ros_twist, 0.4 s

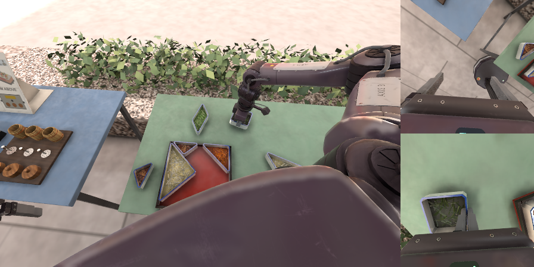R 446 -396 46, 0 0 -100, -64 77 0, 3. L 328 392 234, 0 0 -100, 0 -100 0, 110. Base. Head -25 58. Camera 116 -30 678, 48 -22 -85, -42 -91 0

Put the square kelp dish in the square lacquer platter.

right_twist: {linear: {x: -0.038, y: 0.075, z: 0.121}, angular: {x: 0.00, y: 0.00, z: 0.45}}
right_gripper: {position: 0.000}
left_twist: {linear: {x: 0.000, y: 0.000, z: 0.000}, angular: {x: 0.00, y: 0.00, z: 0.00}}
left_gripper: {position: 0.110}
cmd_vel: {linear: {x: 0.000, y: 0.000}, angular: {z: 0.000}}
head: {pan: 0.00, tilt: 0.00}
